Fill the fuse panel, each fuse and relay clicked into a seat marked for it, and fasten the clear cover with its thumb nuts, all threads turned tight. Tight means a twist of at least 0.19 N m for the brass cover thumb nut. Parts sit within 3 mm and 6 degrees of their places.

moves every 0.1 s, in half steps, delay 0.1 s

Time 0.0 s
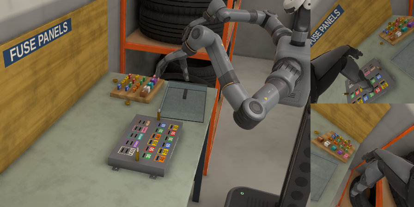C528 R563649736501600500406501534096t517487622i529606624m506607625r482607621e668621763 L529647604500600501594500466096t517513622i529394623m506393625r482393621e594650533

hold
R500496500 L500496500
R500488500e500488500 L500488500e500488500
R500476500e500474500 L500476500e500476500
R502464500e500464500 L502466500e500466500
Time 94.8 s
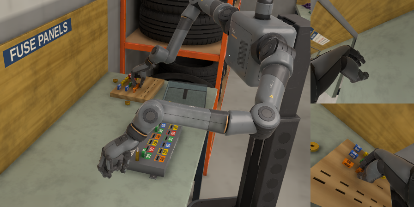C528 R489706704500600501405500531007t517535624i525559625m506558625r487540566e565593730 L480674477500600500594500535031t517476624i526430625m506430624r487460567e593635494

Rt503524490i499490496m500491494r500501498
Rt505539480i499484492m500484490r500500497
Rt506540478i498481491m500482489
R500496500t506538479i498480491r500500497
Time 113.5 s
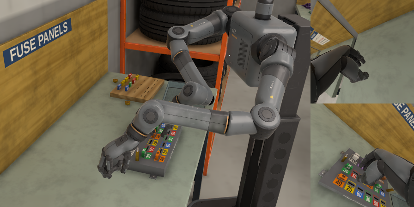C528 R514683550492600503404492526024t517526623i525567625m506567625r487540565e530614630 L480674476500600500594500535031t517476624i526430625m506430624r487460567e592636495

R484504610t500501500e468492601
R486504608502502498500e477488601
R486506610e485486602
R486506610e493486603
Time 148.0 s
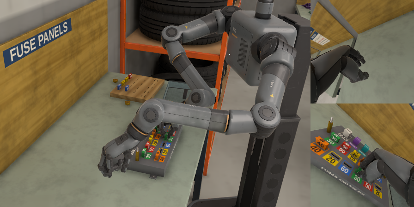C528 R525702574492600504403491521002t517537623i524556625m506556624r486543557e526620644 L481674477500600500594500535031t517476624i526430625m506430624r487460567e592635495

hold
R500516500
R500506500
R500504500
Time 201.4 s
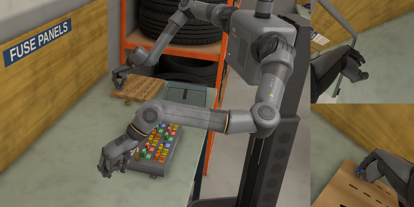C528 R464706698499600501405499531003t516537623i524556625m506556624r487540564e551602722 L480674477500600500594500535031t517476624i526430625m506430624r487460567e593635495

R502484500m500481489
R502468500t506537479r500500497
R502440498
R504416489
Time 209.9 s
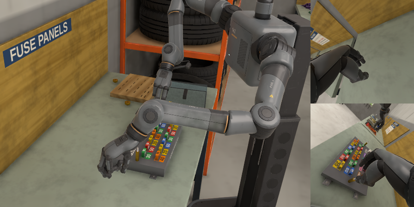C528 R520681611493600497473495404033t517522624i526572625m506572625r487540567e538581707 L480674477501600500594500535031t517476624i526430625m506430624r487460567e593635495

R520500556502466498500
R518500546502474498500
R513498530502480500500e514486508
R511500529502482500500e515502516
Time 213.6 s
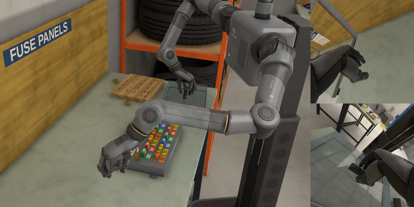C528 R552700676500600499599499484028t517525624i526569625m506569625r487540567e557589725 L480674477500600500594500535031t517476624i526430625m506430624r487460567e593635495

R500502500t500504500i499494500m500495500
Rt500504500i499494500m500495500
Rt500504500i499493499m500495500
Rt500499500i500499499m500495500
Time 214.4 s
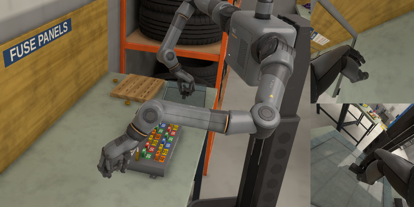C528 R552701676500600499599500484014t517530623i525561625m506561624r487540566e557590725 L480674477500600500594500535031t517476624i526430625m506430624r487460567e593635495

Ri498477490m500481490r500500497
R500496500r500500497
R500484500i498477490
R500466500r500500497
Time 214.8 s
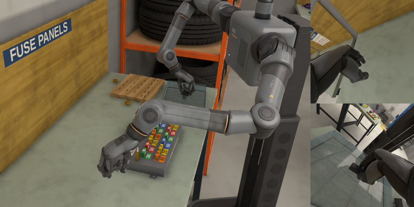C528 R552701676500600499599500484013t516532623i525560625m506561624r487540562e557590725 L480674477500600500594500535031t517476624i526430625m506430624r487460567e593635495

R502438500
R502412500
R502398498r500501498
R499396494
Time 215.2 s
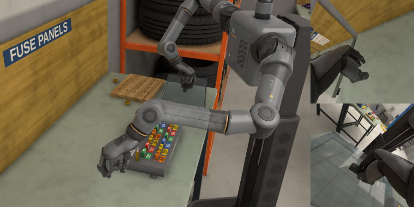C528 R551688676500600499599500484012t516532623i525560625m506561624r487540560e565584728 L480674477501600500594500535031t517476624i526430625m506430624r487460567e593635495

R487412470
R472434440500502500500r500501498
R462466417e424492468
R455490404500502500500
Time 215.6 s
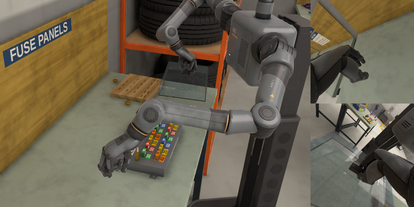C528 R549669669499600499599500483012t516532623i525560625m506561624r487541558e570580729 L481674477500600500594500535031t517476624i526430625m506430624r487460567e592635495

R452500399500502500500
R456500398500504500500
R457500400
R457500400
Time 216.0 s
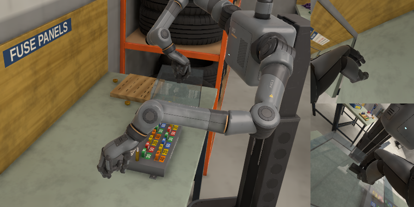C528 R539668647500600500598500481012t516532623i525560625m506561624r487542556e548581717 L480674477501600500594500535031t517476624i526430625m506430624r487460567e593635495

R455500400498502502500e429508419
R452500399498504502500e440504419
R454500398500504502500
R455500400
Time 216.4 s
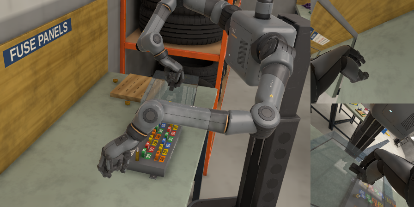C528 R530667625500600500598500480012t516532623i525560625m506561624r487542556e532583699 L480674477500600500594500535031t517476624i526430625m506430624r487460567e593635495

R455500400498502502500
R455500400498504502500
R455500400498504502500
R455500400
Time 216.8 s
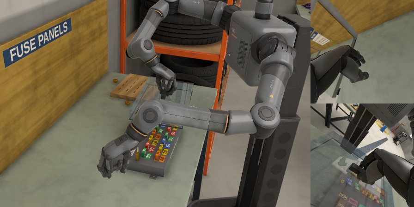C528 R521667603500600501597501478012t516532623i525560625m506561624r487542556e523587679 L480674477500600500594500535031t517476624i526430625m506430624r487460567e593635495

R455500400498502502500
R455502404498504502500
R462512421
R474522442500502502500
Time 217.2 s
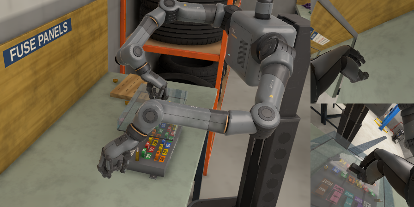C528 R511668581499600501597501476012t516532623i525560625m506561624r487542556e521593657 L480674477500600500594500535031t517476624i526430625m506430624r487460567e593635495

R485526470
R492522489
R496514499
R498504502t508540479r500501500
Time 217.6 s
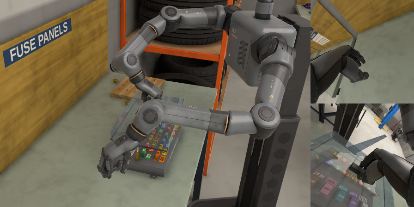C528 R508672573499600502597501475012t516532623i525560625m506561624r487542556e522599647 L480674476500600500594500535031t517476624i526430625m506430624r487460567e593635495

hold
hold
hold
R500512500
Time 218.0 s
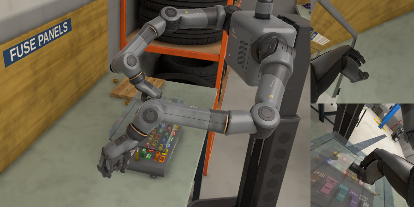C528 R507673573498600501597502475012t517532623i525561625m506561624r486543556e522599647 L480674477500600500594500535031t517476624i526430625m506430624r487460567e593635495

R500526500
R498538500500502500500
R498542500
R500542500
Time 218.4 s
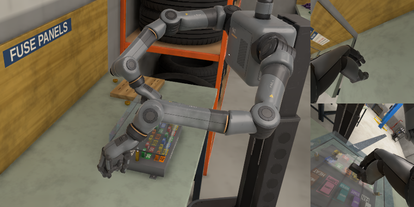C528 R507678573499600501597502474012t517532623i525561625m506561624r486543556e523603646 L480674477500600500594500535031t517476624i526430625m506430624r487460567e592635495

R500538500
R500530500
R500524500
R500520500
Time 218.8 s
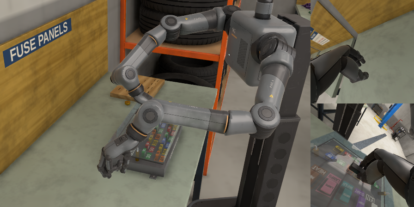C528 R507687573499600501597502474012t517532623i525561625m506561624r486543556e524608644 L480674477500600500594500535031t517476624i526430625m506430624r487460567e593635495

R500518502
R500516500
R502512500
R502506500
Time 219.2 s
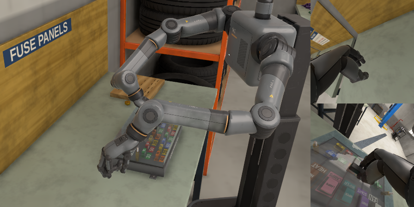C528 R507691573499600501597502474012t517532623i525561625m506561624r486543556e525611642 L480674477500600500594500535031t517476624i526430625m506430624r487460567e593635495

hold
hold
R500500500
R502496500500498500500
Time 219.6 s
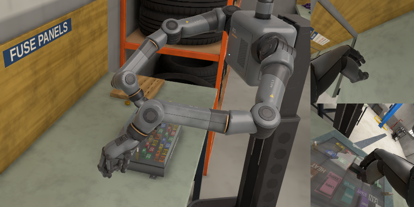C528 R507691573499600501597502474012t517532623i525561625m506561624r486543556e525611642 L480674477500600500594500535031t517476624i526430625m506430624r487460567e593635495

R502498500
R502502500
R502506500500500500500
R502508500
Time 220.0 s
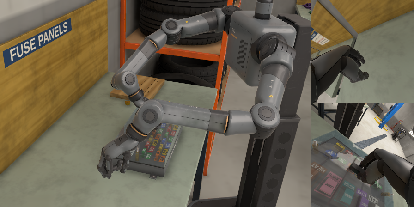C528 R507691573499600501597501475012t517532623i525561625m506561624r486543556e525611642 L480674477501600500594500535031t517476624i526430625m506430624r487460567e593635495

hold
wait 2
R500502502
R500498502500500498500
hold
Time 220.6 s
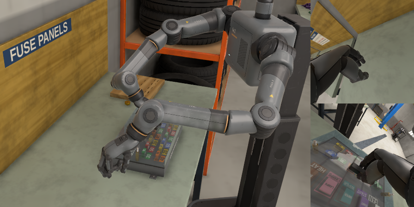C528 R507691573499600501597501475012t517532623i525560625m506561624r486543556e525611642 L480674477500600500594500535031t517476624i526430625m506430624r487460567e592635495

R500502500
R500506502
R500510502
hold
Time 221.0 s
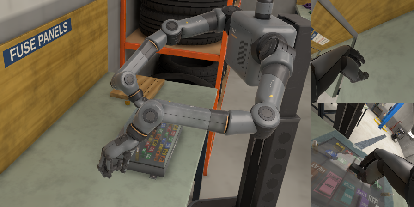C528 R507691573500600501597500475012t517532623i525561625m506561624r486543556e525612642 L480674477500600500594500535031t517476624i526430625m506430624r487460567e593635495

hold
hold
R500502502
R500498502
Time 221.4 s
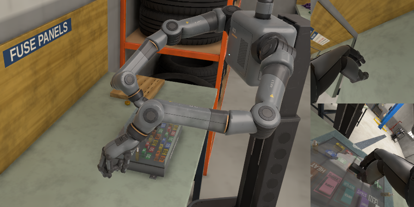C528 R507691573500600501597500475012t517532623i525561625m506561624r486543556e525612642 L480674477500600500594500535031t517476624i526430625m506430624r487460567e593635495

hold
R500502500500500498500
R500506500
R500510502
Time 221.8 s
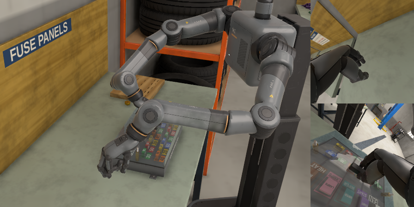C528 R507691573501600501597499475012t517532623i525561625m506561624r486543556e525612642 L480674477500600500594500535031t517476624i526430625m506430624r487460567e593635495

hold
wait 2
Rt503522492i499487495m500490496
R500508500t500499500i500499500m500499500
Ri500501500m500501500
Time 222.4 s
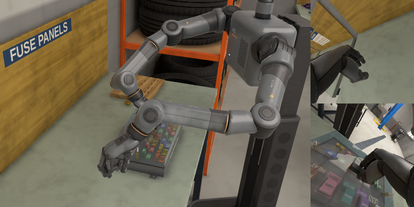C528 R507691573501600501597499475013t517531623i525561625m506561624r486543556e525613641 L480674477500600500594500535031t517476624i526430625m506430624r487460567e593635495

R500506502t500499500i500502500m500502500
R500502502t500500499i500502500m500502500
R500496500500502500500t500499500i500503500m500503500
R500482500500510500500t500493500i501509500m500509500r500499504
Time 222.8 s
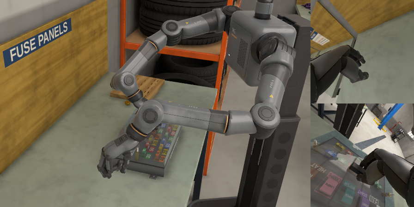C528 R507692573501600501597499475018t517528623i525563625m506563624r486543556e525613642 L480674477501600500594500535031t517476624i526430625m506430624r487460567e593635495

R500466502500520500500t500492500r500499505e487466533
R499460506500530500500t500495500m500505500r500499505
R498460511500534500500t500499500i500501499r500499505
R495468519498534500500t500499500i500502499m500502500r500499505
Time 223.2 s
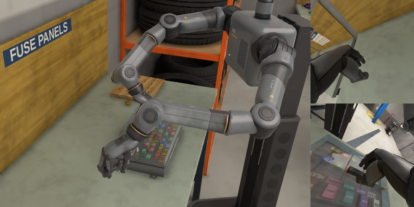C528 R507685573501600501591500459033t517522623i526571625m506571624r487542561e523607648 L480674477500600500594500535031t517476624i526430625m506430624r487460567e593635495

R493478528498536500500r500499504
R489490540500536500500i500502500
R486500547500536500500
R486506551500536498500r500500501
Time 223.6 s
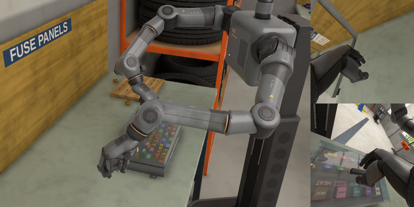C528 R505681580500600500576500435035t517521623i526573624m506573624r487541566e521601662 L480674477500600500594500535031t517476624i526430625m506430624r487460567e593635495

R485506553500534498500
R483506554500534500500
R484506551500534500500
R486506551500536500500
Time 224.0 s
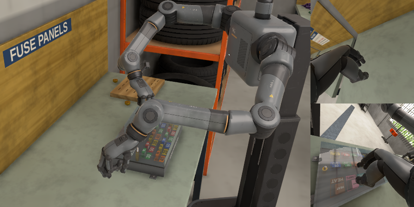C528 R501682592501600500556500417036t517521623i526573624m506573624r487541567e522599677 L480674477500600500594500535031t517476624i526430625m506430624r487460567e593635495

R484506551500536500500
R485508553500534500500
R485508553500534500500
R484506551500536500500
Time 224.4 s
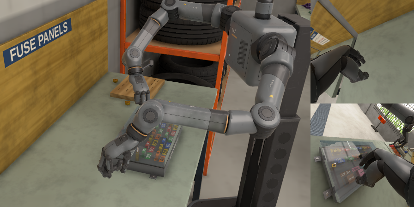C528 R497684603501600500532500405036t517521623i526573624m506573624r487541567e526597690 L480674477500600500594500535031t517476624i526430625m506430624r487460567e593635495

R484506551500536500500
R486506551500534500500
R484506551500534500500
R484506551500534500500
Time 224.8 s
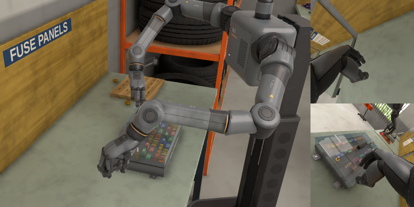C528 R494685615501600500505500400036t517521623i526573624m506573624r487541567e531595700 L480674477500600500594500535031t517476624i526430625m506430624r487460567e593635495

R484506551500536500500
R484506551500536500500
R486506551500534500500
R486506551500534500500
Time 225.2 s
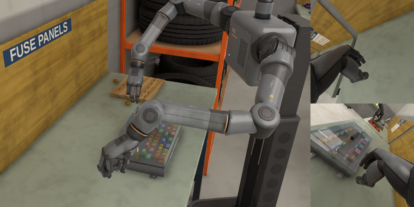C528 R490687626501600499478500402036t517521623i526573624m506573624r487541567e537592708 L480674477500600500594500535031t517476624i526430625m506430624r487460567e593635495

R484506551502536500500
R482506552502536500500
R484506551500534502500
R484506551500534502500
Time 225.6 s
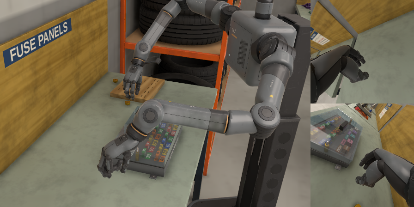C528 R486688637501600500452500412036t517521623i526573624m506573624r487541567e542589713 L480674477500600500594500535031t517476624i526430625m506430624r487460567e593635495

R484506551500536500500
R484506551500536500500
R484506551500534500500
R484508549500534500500
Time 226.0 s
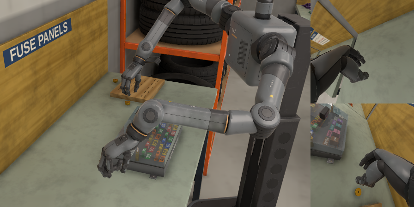C528 R483689649500600499430500428036t517521623i526573624m506573624r487541567e545585715 L480674477500600500594500535031t517476624i526430625m506430624r487460567e593635495

R486510547502534500500
R487514543502536500500
R488518537500536500500
R491524530500534500500e490502491
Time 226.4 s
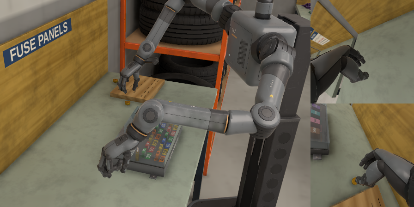C528 R479692659500600499414500450036t517521623i526573624m506573624r487541567e545580713 L480674477500600500594500535031t517476624i526430625m506430624r487460567e593635495

R492530526500534502500e491512495
R497540521502536502500e487522494
R498542511502534500500e482526491
R499536506502526500500
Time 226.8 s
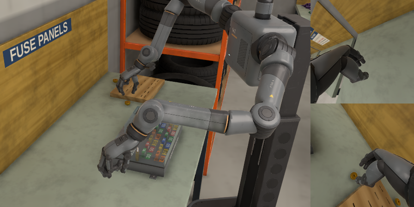C528 R478699664500600500403500475036t517521623i526573624m506573624r487541567e542582712 L480674477500600500594500535031t517476624i526430625m506430624r487460567e593635495

R500526500500516500500
R502512498500508500500
hold
hold
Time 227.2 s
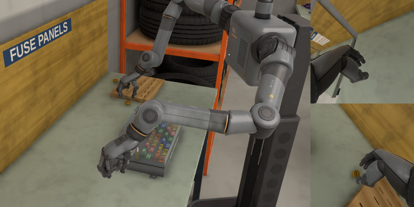C528 R478704664500600500401500485036t517521623i526573624m506573624r487541567e539586710 L480674477500600500594500535031t517476624i526430625m506430624r487460567e593635495

R500500502
hold
hold
R500512498
R498524498e499528504
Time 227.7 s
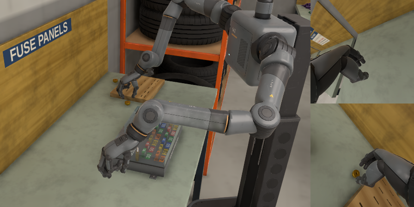C528 R478704664500600500401500485036t517521623i526573624m506573624r487541567e539586710 L480674477500600500594500535031t517476624i526430625m506430624r487460567e593635495

R498530500e504538511
R498532502t500502500i500498500m500498500e504540510
R498528500t500504500i500496500m500496500e503532508
R500520498t500504500m500496500
